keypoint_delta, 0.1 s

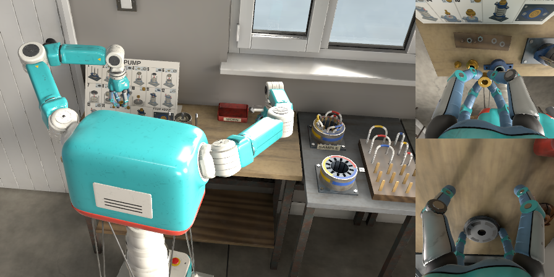R 292 1232 1527, 0 100 2, 71 -1 70, 105, tips 0 -69 123, 69 0 123, 0 50 126, -64 0 126. L -335 1042 1449, 0 100 -1, 77 1 63, 15, tips 0 14 122, 14 0 121, 0 -14 122, -14 0 122. Camera 1247, 1 65 76, 100 -2 0

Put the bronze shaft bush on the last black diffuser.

R501503500494499495501501502t500500500i499500500m500506501r502500502 L500500500489500491512500510t500476484i467500474m500532475r533500474
